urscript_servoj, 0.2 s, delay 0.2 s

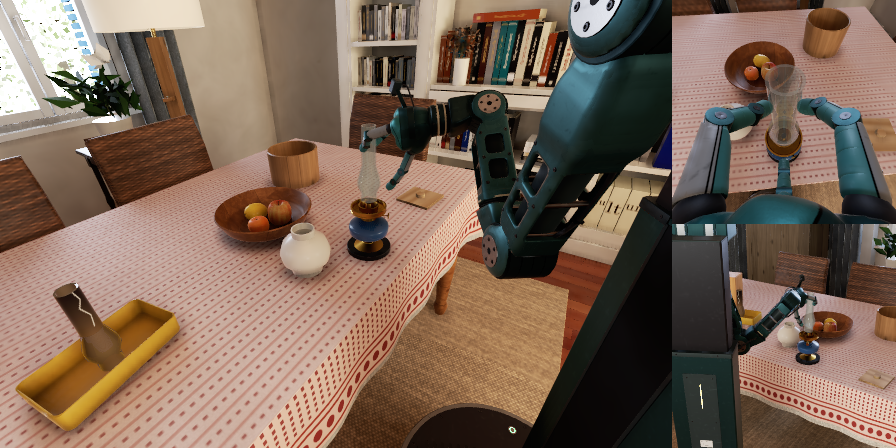R joints 81 9 128 78 -90 90, 339 -359 1050, 70 -47 -53, -70 -57 -42, 79, tips 0 -25 153, 24 14 154, -80 46 150. Torso joints 665. Base. Camera 300 371 1296, 16 -84 -52, -99 -15 -6
servoj([1.4105, 0.1634, 2.2297, 1.3647, -1.5645, 1.5708])
rq_move(118)
set_thumb([0.000, -0.025, 0.153])
set_index([0.024, 0.014, 0.154])
set_middle([-0.080, 0.046, 0.150])
set_torso([0.665])
set_base([0.000, 0.000, 0.0000])

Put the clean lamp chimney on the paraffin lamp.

servoj([1.4024, 0.1317, 2.2067, 1.3524, -1.5519, 1.5027])
rq_move(144)
set_thumb([0.000, -0.013, 0.148])
set_index([0.008, 0.005, 0.147])
set_middle([-0.079, 0.045, 0.150])
set_base([0.000, 0.000, 0.0005])
